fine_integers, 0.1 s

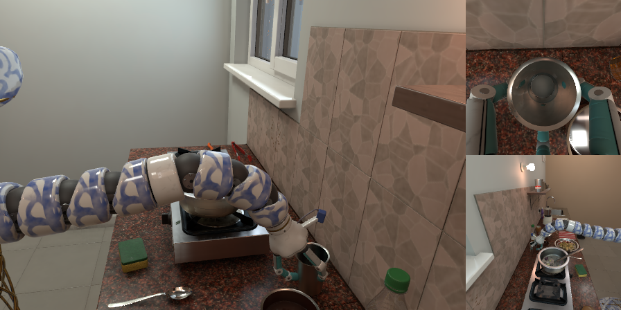R 842 493 868, 38 37 -85, 29 -92 -27, 61, tips 0 -42 146, 33 24 146, -28 16 145. Camera 1021 -138 1403, -50 78 -37, 84 55 3
84156,49310,86843,-27200,-3209,-6262,6088,0,-4205,14627,3319,2397,14626,-2815,1592,14535

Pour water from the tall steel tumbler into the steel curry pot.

84175,49409,86292,-27177,-3210,-6288,4616,0,-2451,14218,1400,872,13939,-1374,787,14016
